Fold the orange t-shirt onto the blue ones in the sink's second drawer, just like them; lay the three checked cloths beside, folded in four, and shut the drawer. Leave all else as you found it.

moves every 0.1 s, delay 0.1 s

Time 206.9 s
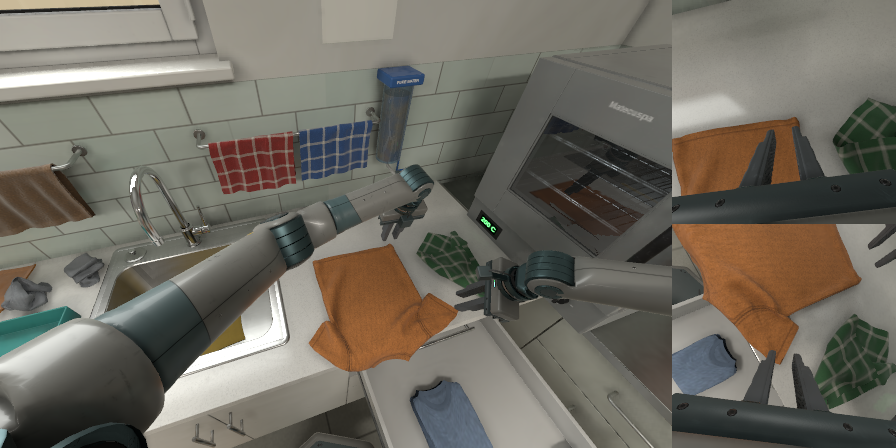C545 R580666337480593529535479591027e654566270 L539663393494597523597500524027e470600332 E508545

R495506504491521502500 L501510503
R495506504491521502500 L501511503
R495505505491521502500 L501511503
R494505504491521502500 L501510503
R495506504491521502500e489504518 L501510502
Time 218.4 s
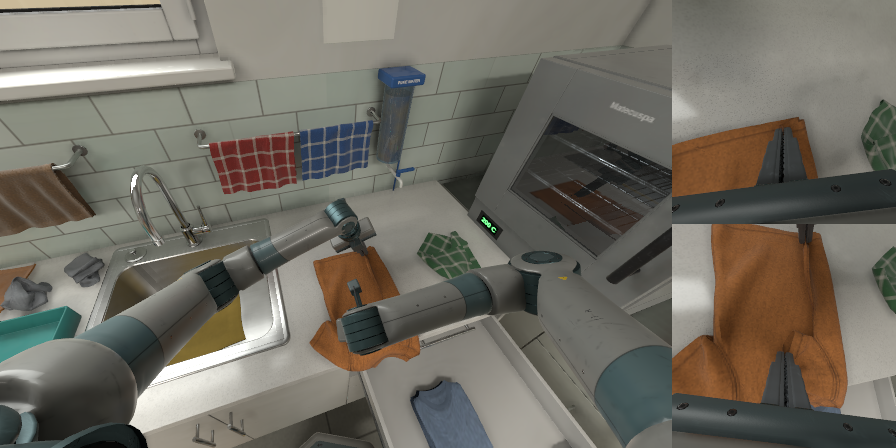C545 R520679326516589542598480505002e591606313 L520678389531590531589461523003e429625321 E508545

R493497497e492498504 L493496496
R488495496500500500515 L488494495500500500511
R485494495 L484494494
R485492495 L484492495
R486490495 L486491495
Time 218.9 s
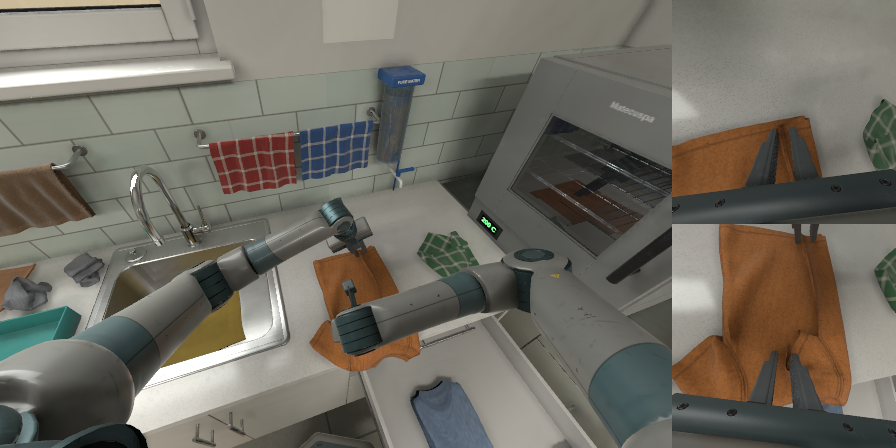C545 R518677325516589542598480505020e588605314 L518677388531590531589461523019e426625320 E508545

R488488496500500500504e487494507 L489488496500500500504
R490486496e487489509 L490486496
R491484497e487484511 L491484496
R492484496e488482512 L491483497
R491483496500500500504e488481512 L491483497500500500504
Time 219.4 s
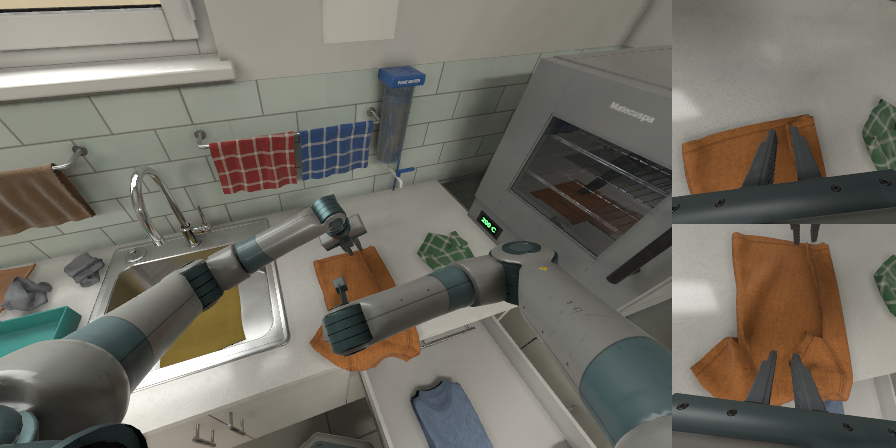C545 R513673324516589542598480504024e583603317 L513673386531590531589461523023e421625320 E508545

R491483496e487480512 L492483497
R493486497e490483510 L493486497
L496491497
hold
hold
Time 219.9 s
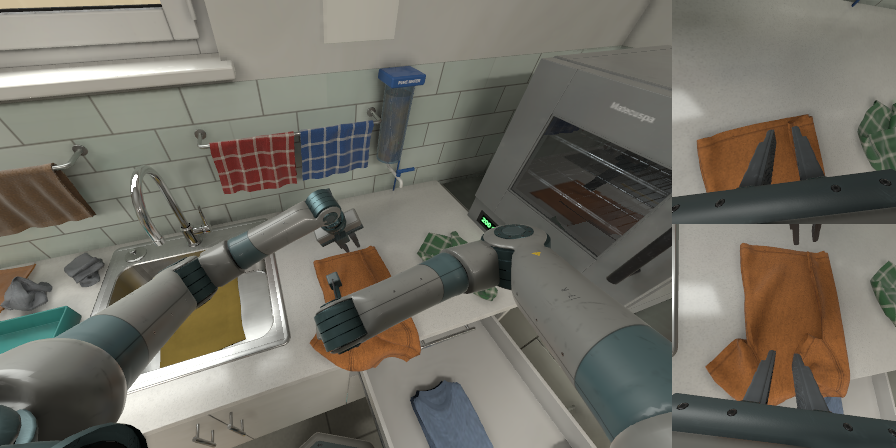C545 R510667323516589542598480505028e578597321 L510667386532590531589461523027e418623321 E508545

hold
R495500498499503501500e496498502 L494499497498500503500
R488501496498506503500e490497503 L485501494495500505500
R477502495496510506500e483495505 L473502491492500509500
R469503493495513508500e480501503 L464504488489500512500
R464503493494515509500 L458503486487500514500
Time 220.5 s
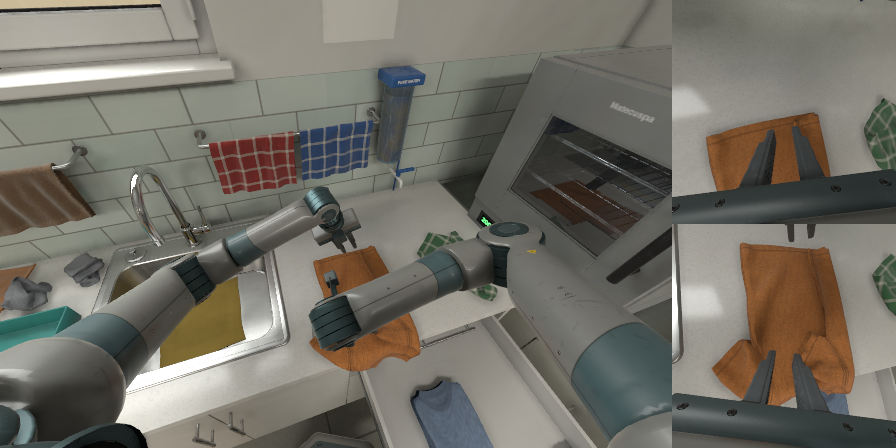C545 R507668322516590540598483500028e575596322 L506668385527592527591466525027e417621322 E508545

R462504491493517510500 L456504485486500515500
R462504491493517511500 L455504485485500515500
R463504492493517511500 L456503485486500515500
R468503493494514509500 L462502487487500513500
R474502494496511507500 L470501489490500510500
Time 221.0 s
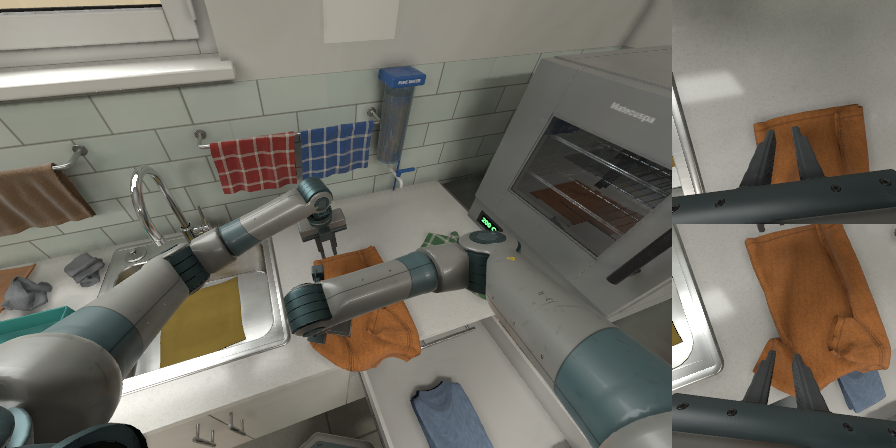C545 R492670319511595528598494479028e566602321 L489670379509599509595489529027e414616325 E508545

R484501495498507505500 L481500493
R492500497499504503500 L491499495497500504500
R498500498 L497499497
hold
hold
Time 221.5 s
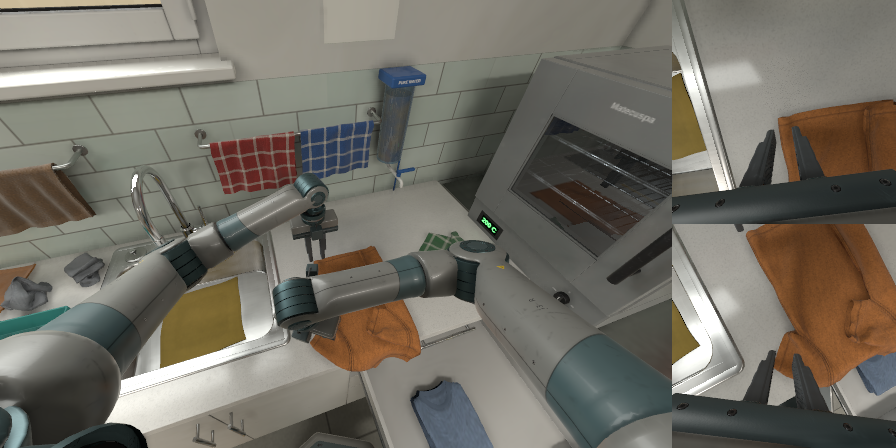C545 R486671318508597523595500469028e563605319 L481670377500600500596500529027e414614326 E508545

hold
R500502499e501497501 L500502499e500498502
R500505499 L500506499
R500510500 L499511499
R500515500 L500515500
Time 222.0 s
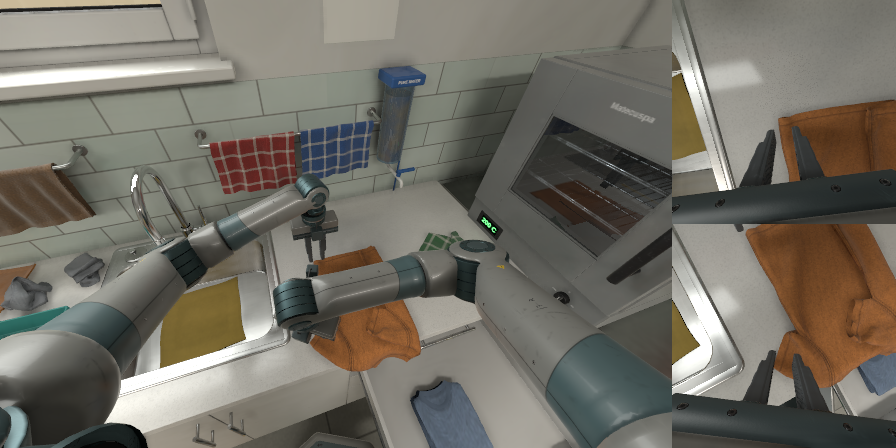C545 R485672318508597523595500469028e563605319 L481672377499600500596501529027e414614326 E508545

R500518500 L499519499
R500518500 L499519499500501499500
R499515500 L499517499
R500512499 L499513500
R500507499 L500508499500500500500
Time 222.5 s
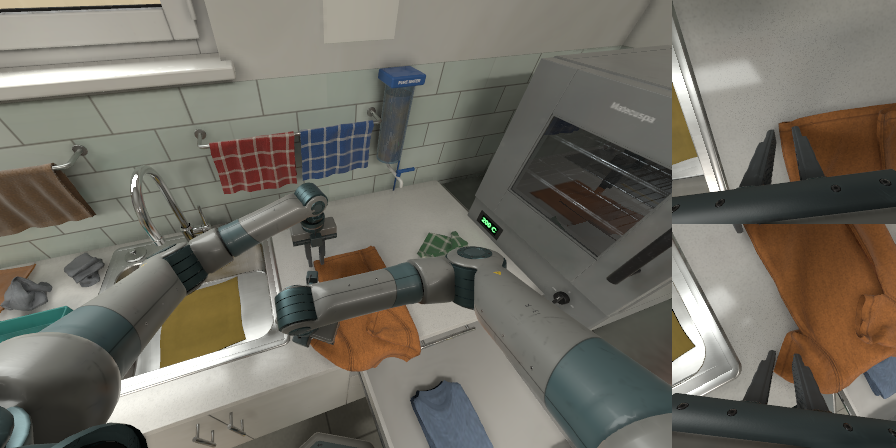C545 R485678318508597523595500469028e563608317 L480679377500600500596500529027e414616324 E508545

hold
hold
L501499499
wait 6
R502500499 L502499499
L501500499
L501501499
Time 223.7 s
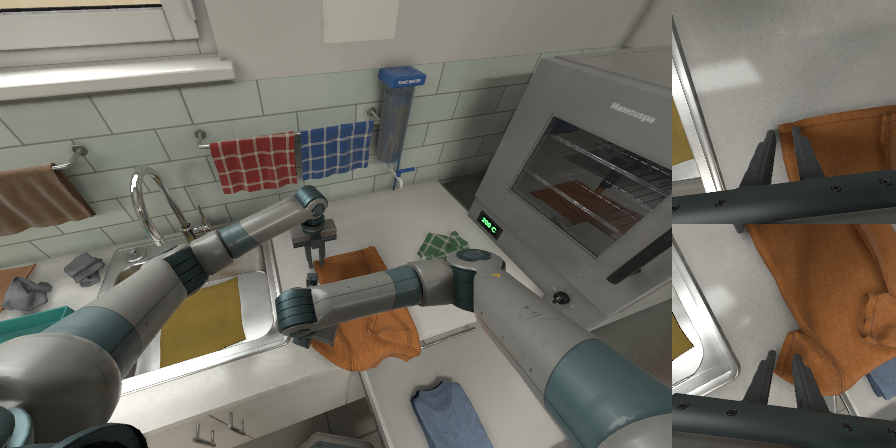C545 R485680318508597523595500469028e563609317 L480680377500600500596500529027e414617324 E508545

R501500499 L501502498
R501501499 L501503498
L501503498
R501501499 L501502499
hold
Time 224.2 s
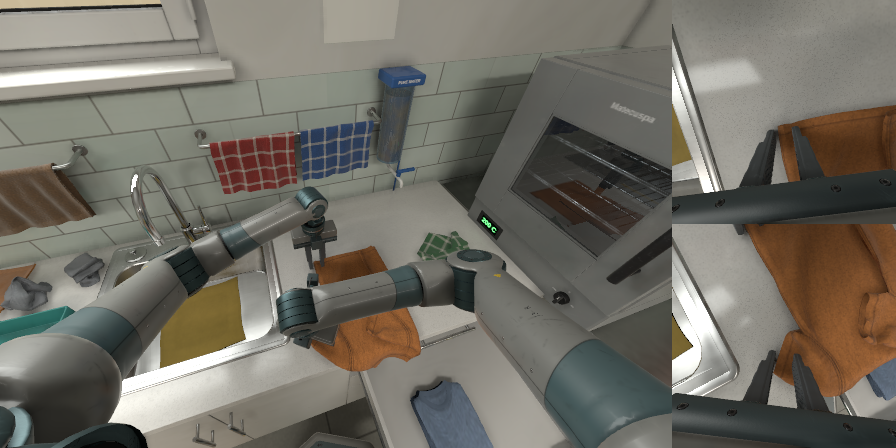C545 R485680318508597523595500469028e563610317 L480682377500600500596500529027e414617324 E508545

hold
hold
R501500499500500500492 L501500499500500500495
R502500499 L502501499
R503501499500500500496 L503501499500500500494
R504501498 L504501500
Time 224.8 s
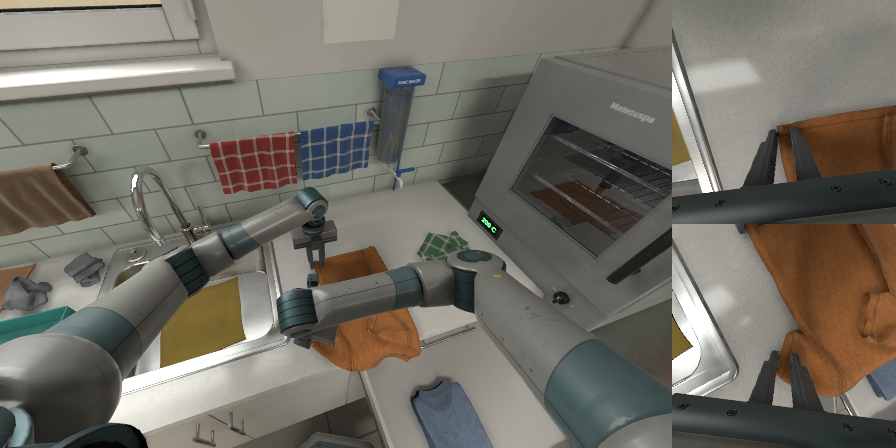C545 R485681318508597523595500469020e563610317 L481682377500600500596500529022e414617324 E508545

R505501498500500500494 L504501500500500500494
R505500498 L505502500
R505500498500500500497 L504502500500500500497
R505500498 L505501500
R505501498500500501495 L504501500500500501495
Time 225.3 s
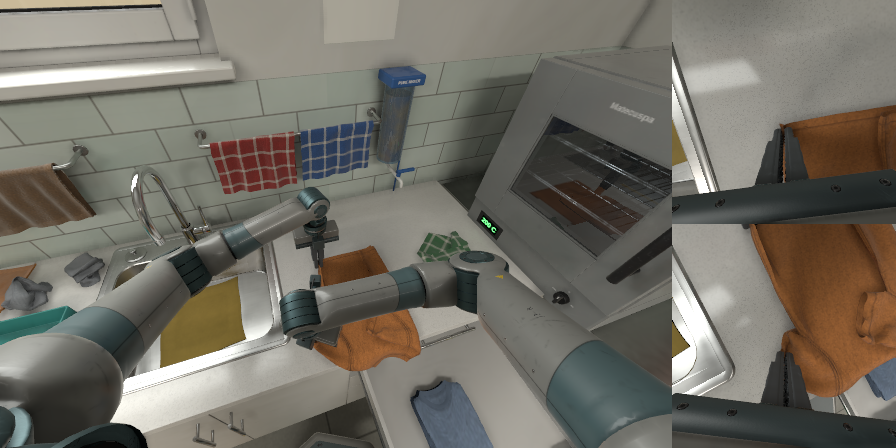C545 R486681318508597523595500469003e565610317 L482682378501600500596499529005e416617324 E508545

L505502500
R504501499
hold
R503501499
L502501499
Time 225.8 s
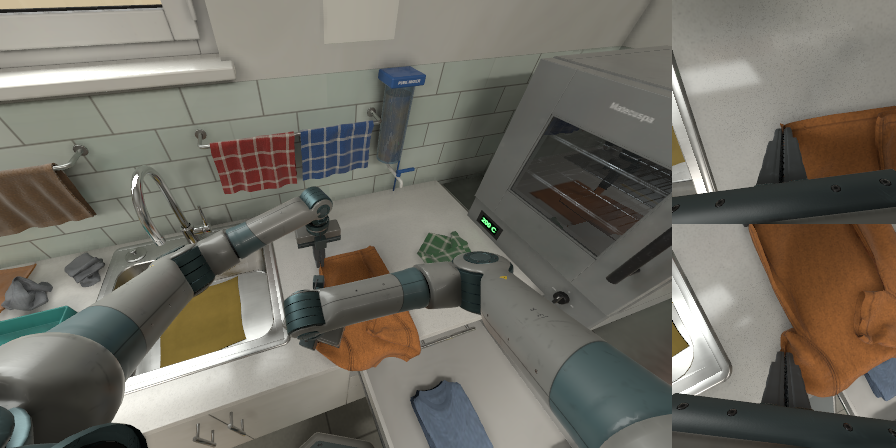C545 R488681318507597523595501469002e566610316 L483682378500600500596500529003e417617325 E508545

hold
hold
R502497500501498500500 L502499498
R503491500501495500500 L502496498500500501500
R504483500502492501500 L502491499500500502500
R506476500502489502500 L503486499500500503500
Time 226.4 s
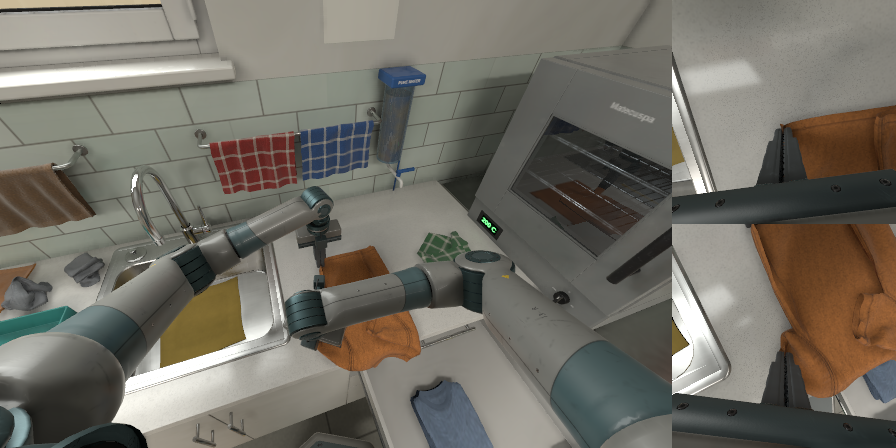C545 R488681318506597523596501471002e567610316 L483682378500600500596500529003e418617325 E508545

R509473501502487503500 L505484500500500504500
R512472502502486503500 L507484500500500504500
R515474503501486503500 L508485501500501505500
R518476503501486503500e532475505 L509487502500501504500
R520478504501487503500 L510488502500501504500
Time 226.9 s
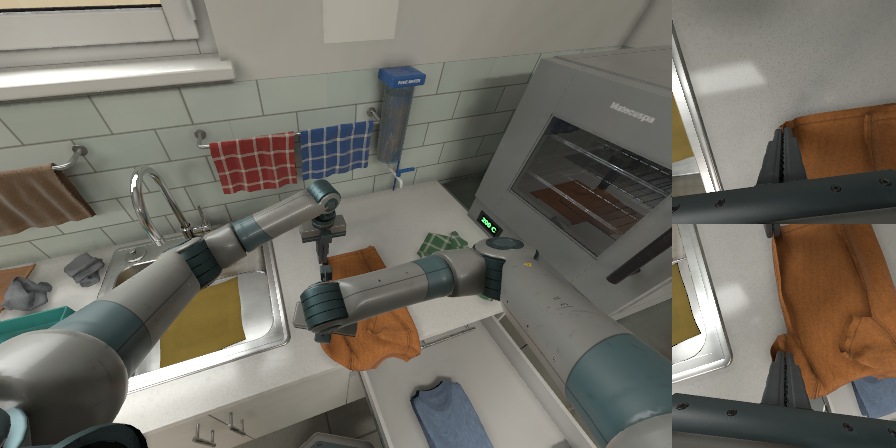C545 R491671319499596526599505487002e575603319 L485677378495600500596505529003e421615327 E508545

R522480505502487503500 L511489502501500504500
R523482505502487502500 L512490502501500504500
R525484506502487502500 L513491502501500504500
R526487506501487502500 L513492503500500504500
R527490506501487503500 L514493503500500504500
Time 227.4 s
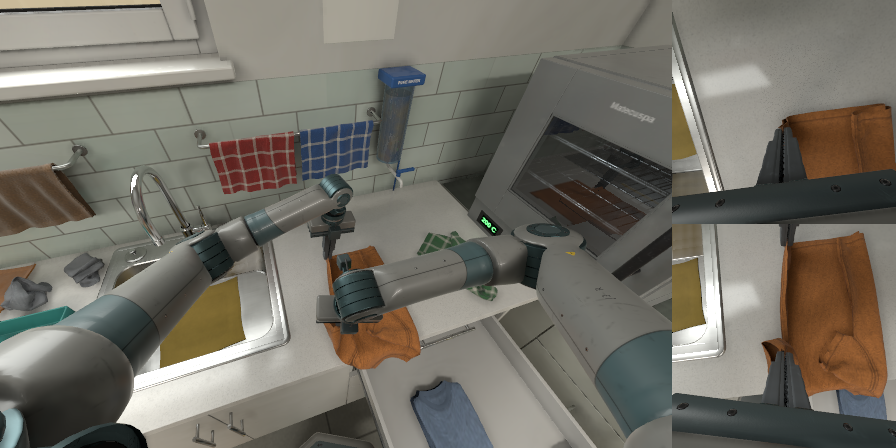C545 R501663321490596527599508507002e589594319 L490673380489599500595510528003e427612330 E508545

R527493506501487503500 L514495503500501504500
R528494506502487503500e545482485 L514496503501501504500
R528496507502487503500 L514497503501501504500
R528499507502488503500 L514498503501500504500
R527502507502488503500 L514499503500500504500
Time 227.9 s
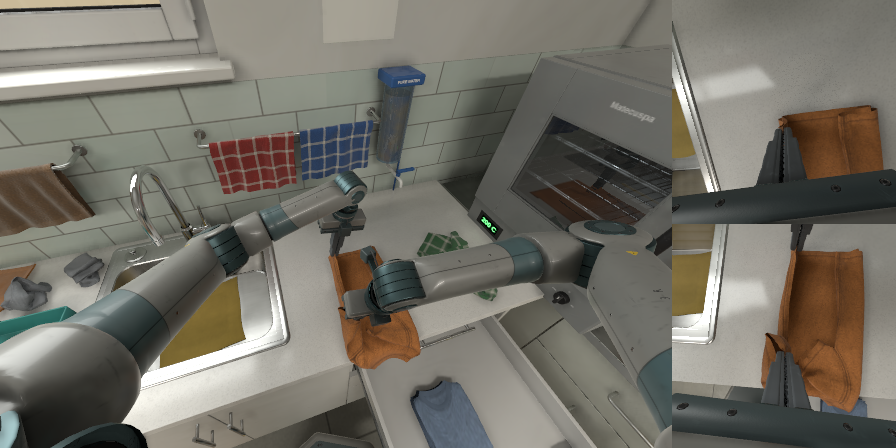C545 R511661324481595527596512525002e606587314 L495671382484599501595515527003e435609332 E508545

R527504507502487502500 L513500503500500504500
R526507506502487502500 L513502502500501504500
R526509506502487502500 L512503502501501504500
R524512506502486503500 L511504502501501504500
R523514505502486503500 L511505502501500504500
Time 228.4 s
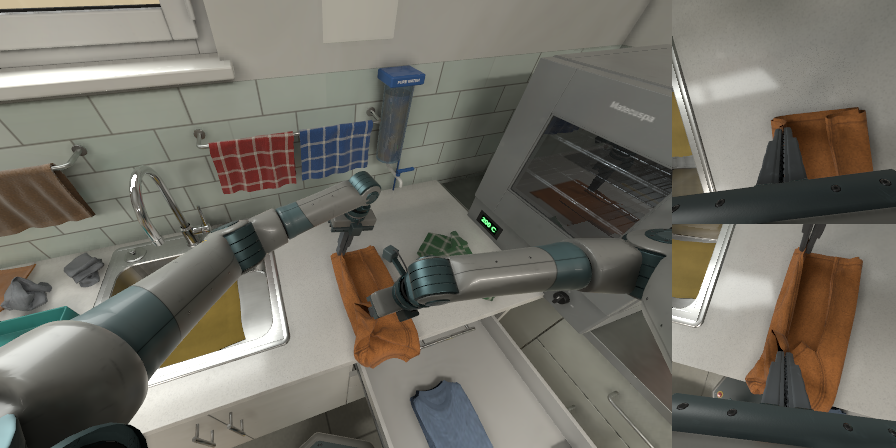C545 R521663327475593525591514540002e621584306 L500672383479598501594520527003e444607333 E508545

R521517505502485503500e524493480 L510507502500500504500
R518520504502485503500e520494483 L508508502500500504500
R515523504502485503500 L507509501500501504500
R512524503502485503500 L505510501501501504500
R508522501502487503500 L503509500501501504500
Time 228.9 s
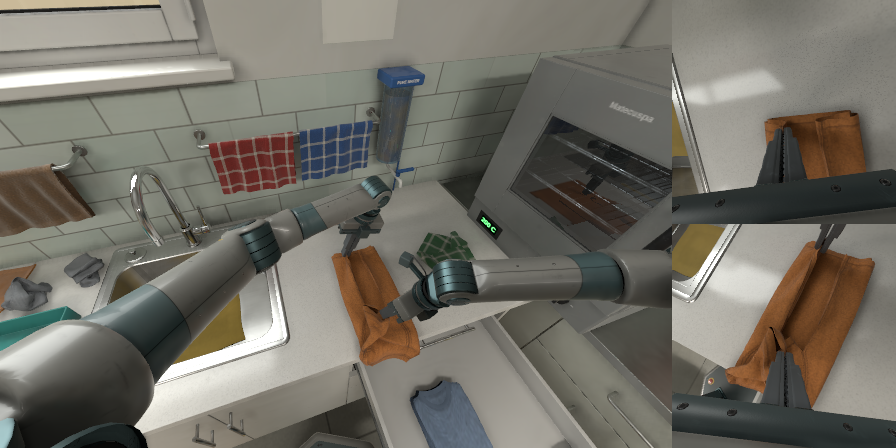C545 R530671330465591521579517559002e630582298 L504675384473596501593526526003e453606333 E508545

R505517501502489502500 L501508500
R502511500501493502500 L500504499500500502500
L499502499
hold
hold
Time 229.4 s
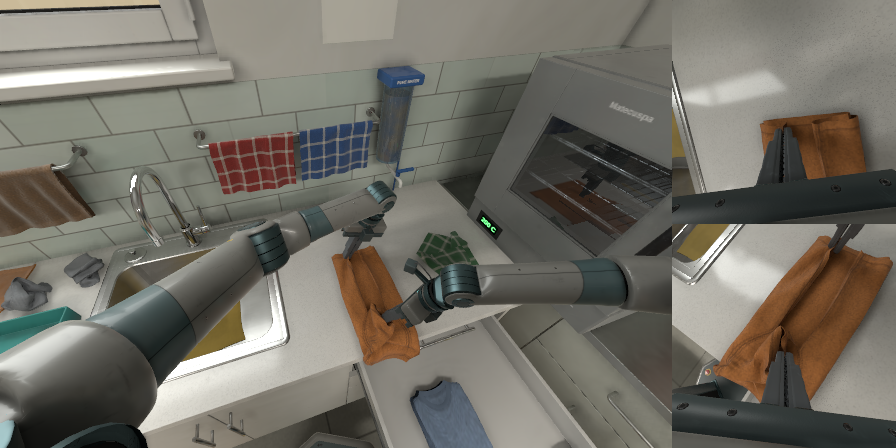C545 R532677331460590518571518568002e633582295 L505678385470595501592529526003e457606332 E508545

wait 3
R497500498 L498499499
L497499499
R496500498
R497499499
hold
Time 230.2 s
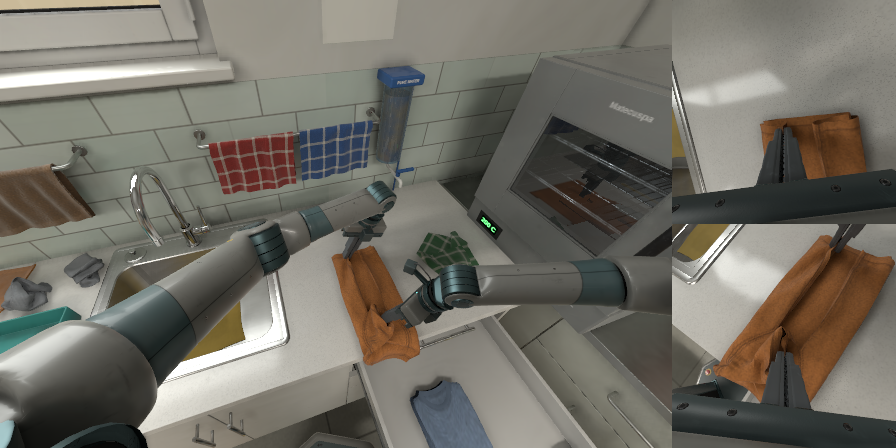C545 R531677330460590518571518568002e632583295 L505678385470595501592529526003e457606332 E508545

hold
hold
R504499501 L501499499
R509498502500499499515 L503498500500500500515
R514497503 L507496501
R515495503500500500503 L511494502500500500515
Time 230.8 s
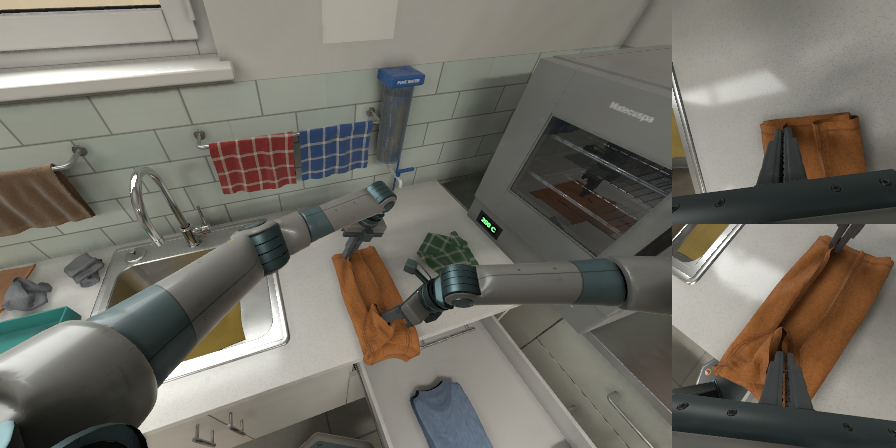C545 R532677331460590518571518568017e633582295 L505678385470595501592529526005e458606332 E508545

R515494504 L514493503
R514492504 L514492503
R512489503 L510490502
R509486502500500500504 L505487501500500500504
R506484501e504484500 L502484500
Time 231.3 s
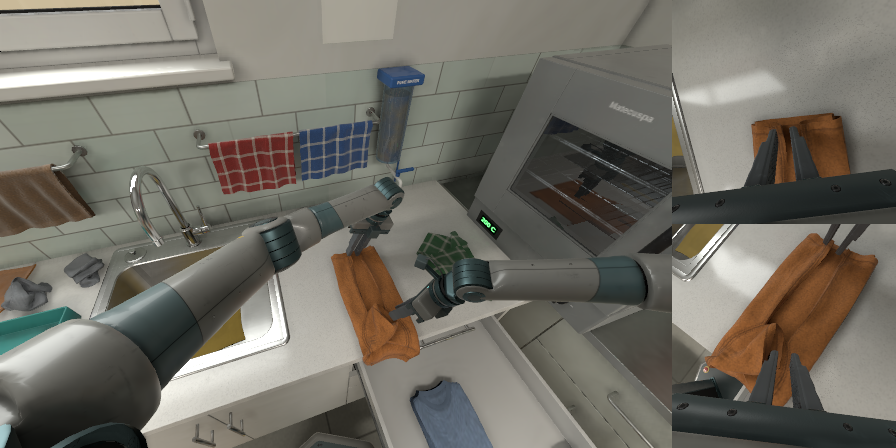C545 R538675333460590518571518568020e636578292 L510676386469595501592529526020e464603332 E508545

R505483501 L501483499
R505483501 L501482499
R506483501500500499503 L500483499500500500503
R506483501 L501482499e502489504
R505483501 L501483499e502489503
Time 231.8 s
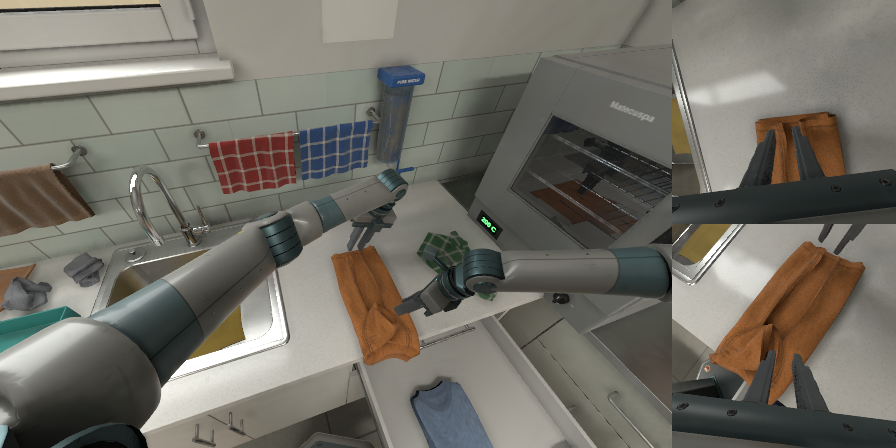C545 R541668334460590518571518568027e639572291 L511670387469595501592529526027e464600333 E508545

R503488500 L500487499e502491502
hold
R500497499
hold
hold
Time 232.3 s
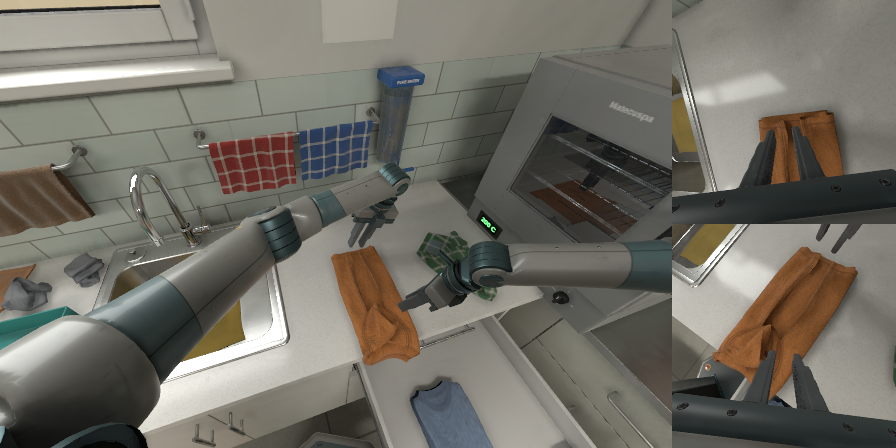C545 R543665334461590518571518568027e640569291 L512666387469595501592529526027e464598334 E508545

hold
R498498503500498500500 L496499499500503498500
R496498508500496499500 L494499498500507496500
R495497515501493498500 L490499498500512494500
R493496520501490497500 L487498497499516492500
R492495524502488497500 L485497497499519491500
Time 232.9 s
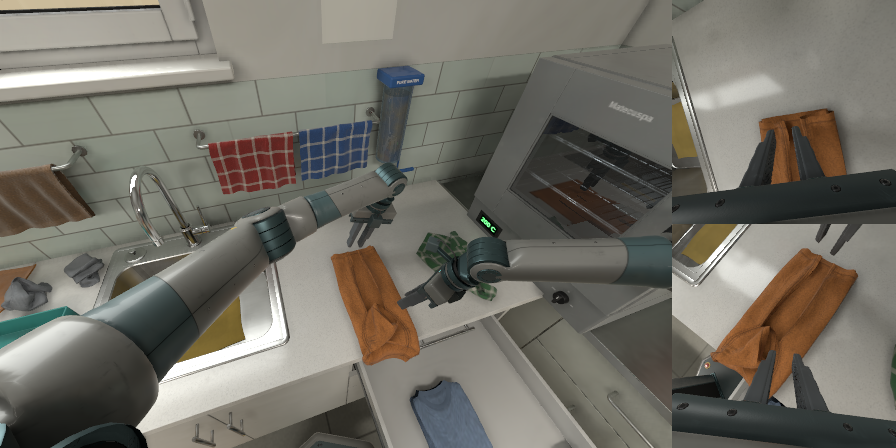C545 R542664336460590516568517571027e638568292 L510666387472596503594527520027e459600335 E508545

R492495525502488497500 L485497497499520491500
R493495525501488497500 L485498496499521490500
R493495525501488497500 L486498496499521490500
R493495526501488497500 L485497496499521490500
R492495525502487497500e478494521 L485497496498521490500
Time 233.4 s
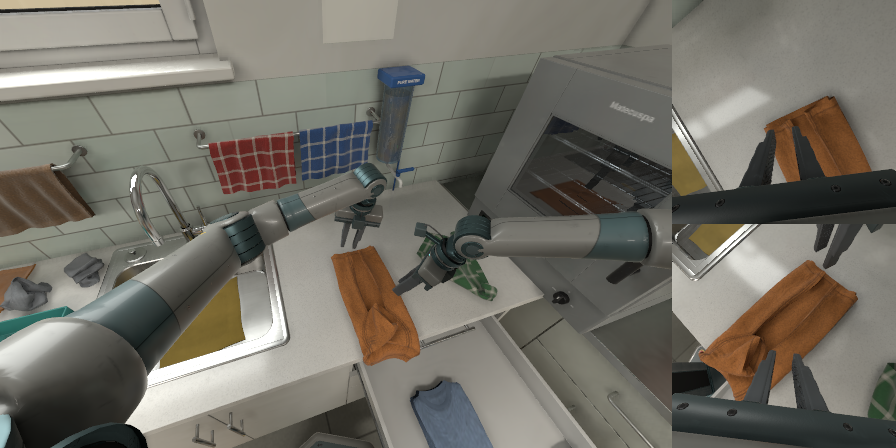C545 R540663346462592511557513581027e632564300 L506665386486599508599514494027e443604335 E508545

R493495526502487497500 L485498496498521490500
R493494526502487497500 L485498496498521490500
R493495526502488497500 L486497496499521490500e466500497
R493495525502488497500 L486497496499520490500e467499497
R492497525502488497500 L488498496499520491500
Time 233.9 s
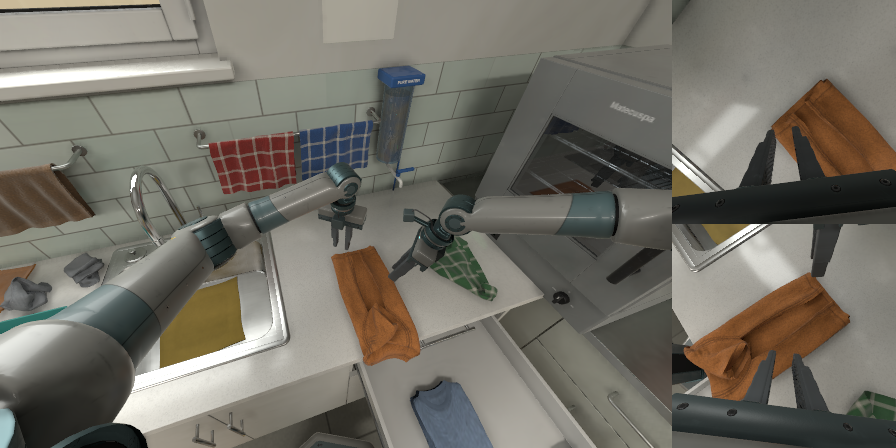C545 R538661357464593507542510590027e625563307 L500665384502600507594501465027e427605334 E508545

R492499526502487496500 L490499496499521491500
R490502528502485497500 L493501497500521492500
R489504529501483497500 L496502498502522494500
R488507529501482498500 L498504500503522495500
R486508529501481498500 L501505501504522496500
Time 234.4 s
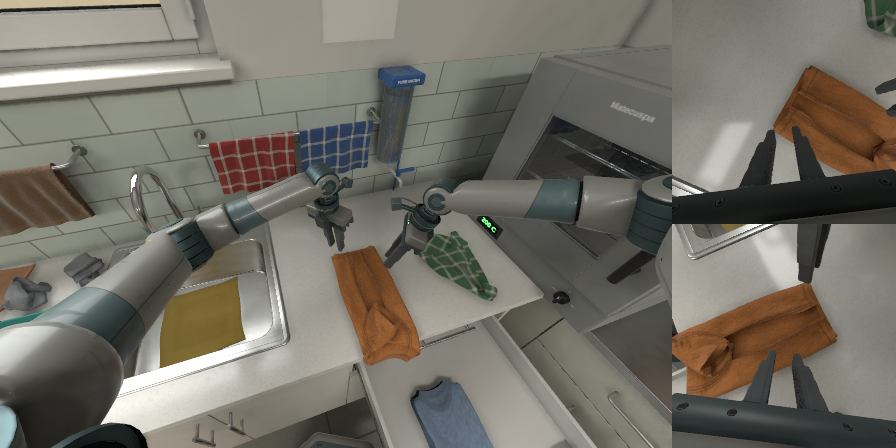C545 R535661367467594503526507596027e615565314 L497664384514599505581491443027e417605332 E508545

R486510529502481498500e458516521 L502506502504522496500
R485509530502481498500 L503506501504522496500
R486510530502480498500 L503506501504522495500
R486510530502480498500 L503506501504522495500
R486510530502480498500 L503505501504522495500
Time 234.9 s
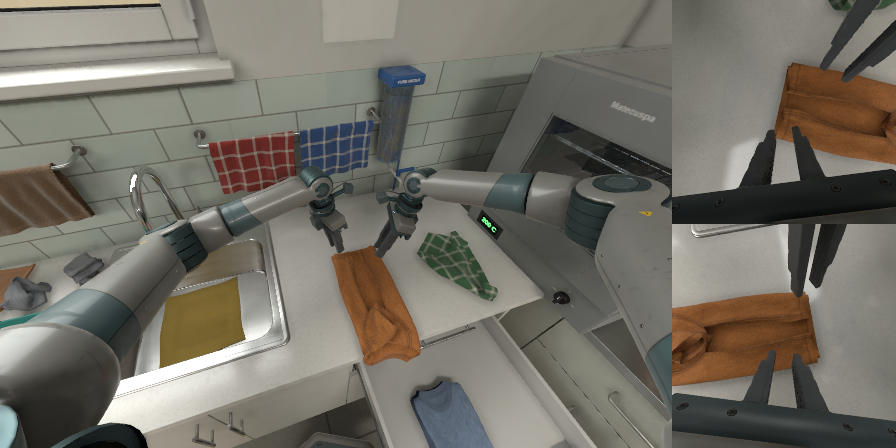C545 R529665380470595494498505600027e600571321 L498667384522598504557491419027e414606331 E508545

R486510528502481498500 L503505501504522496500
R488508525502484499500 L503505501504519497500
R490507519501487499500 L502504500503515497500
R494504511501492499500 L502502499502509498500
L501500499
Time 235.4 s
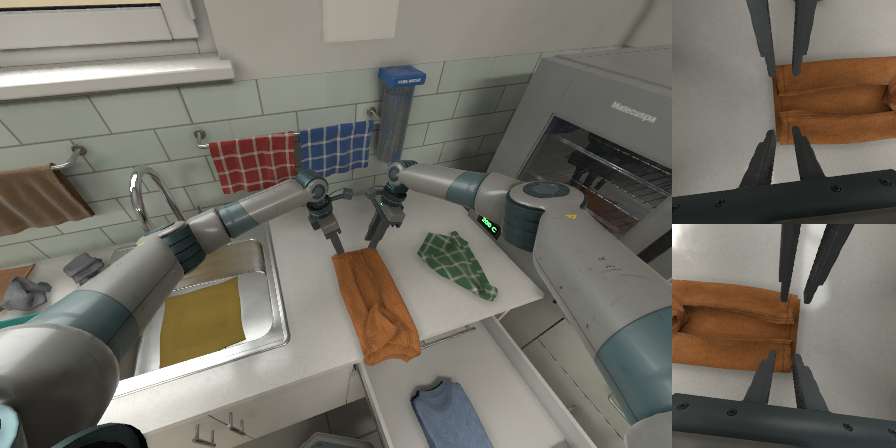C545 R524669391474596489474504596027e580578326 L499670385528596502532493406027e414606330 E508545

hold
hold
hold
hold
hold
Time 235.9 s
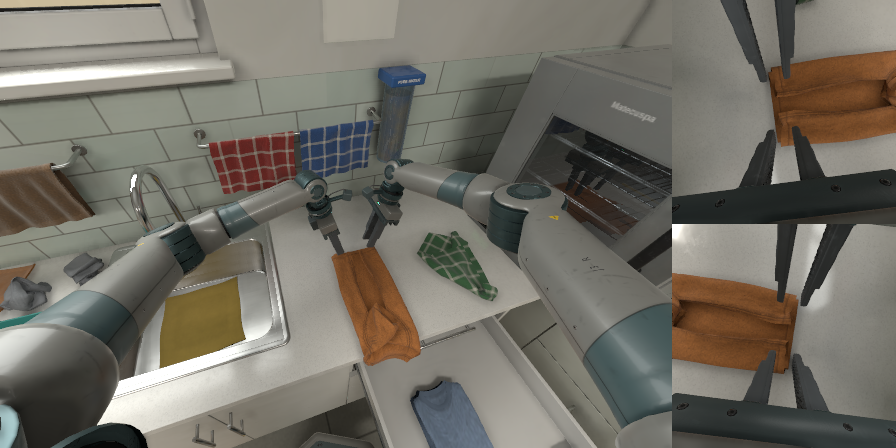C545 R523670393475596488470504595027e576579327 L499670385529596502528493404027e413606330 E508545

R501498499
R502498498 L501499499
hold
R502498497
hold
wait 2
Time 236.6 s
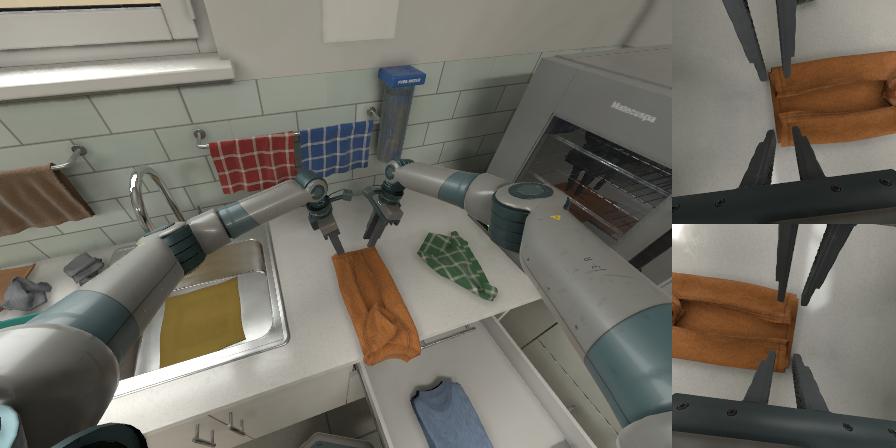C545 R523670392475596488470504595027e576578327 L499670385529596502528493404027e414606330 E508545

R500502498500500500503 L501501498500501500503
R501505498500500500506 L501505498499501500506
R501511498499500499500 L500510498
R501514498498499498504 L500514498498500501503
R500517497 L500517498498500501500
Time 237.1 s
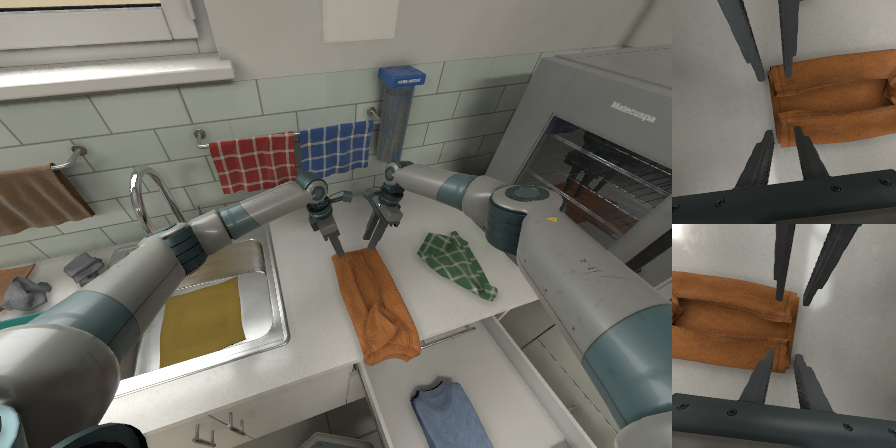C545 R523672392475596488470504595037e575580327 L499672385529596501528493404036e414607330 E508545

R500517496498500498500 L500517498498500501500
R500516496498500498500 L500515498
R501512497 L500511499499501500500
L500507499
L500503499499500500503
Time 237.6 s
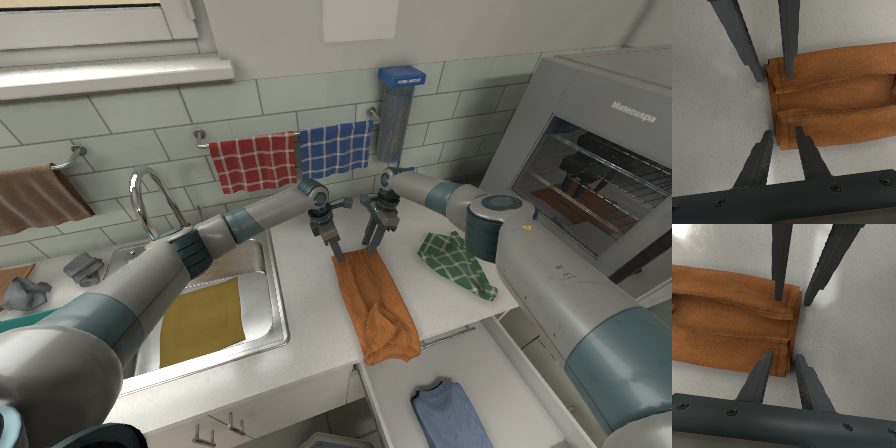C545 R523678392477596485470508595037e568585326 L499678385528596498527491404036e417609329 E508545

L501501498500500501503
hold
L501499498500500500500
hold
hold
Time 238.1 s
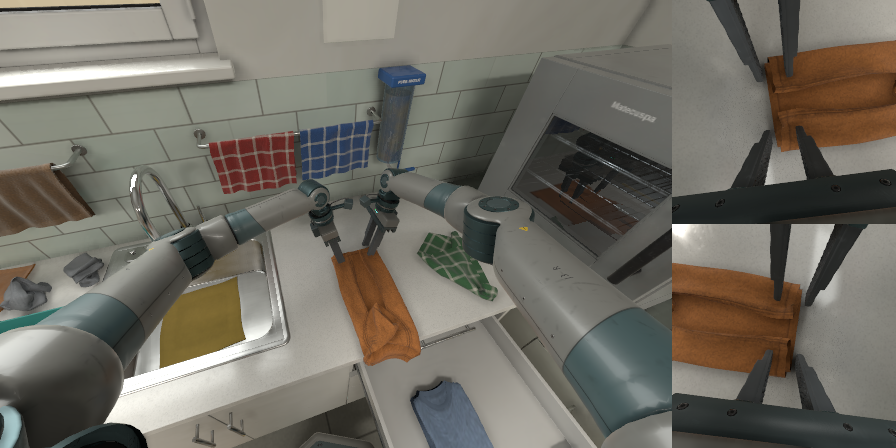C545 R524679392478596485470508595037e567585326 L499679385528596498527490404039e417609329 E508545

L500499499
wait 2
R501499497
R500501497 L501500499
R500502497 L501501499
R499503497 L501502499
R499503497 L501502498
